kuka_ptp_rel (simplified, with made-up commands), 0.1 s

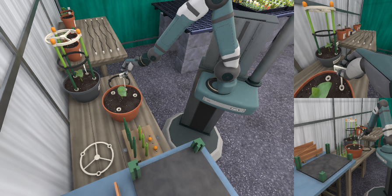R joints 81 20 129 -21 55, 181 -538 249, 55 -35 -76, -53 -85 0, 2, tips 16 38 124, 24 55 125, 6 55 125. Torso joints 511. Base. Camera 756 -117 813, -61 -28 -74, -42 91 1

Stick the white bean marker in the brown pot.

PTP_REL {A1 -0.04, A2 0.69, A3 0.03, A4 -0.72, A5 0.02}
GRIP(0.4)
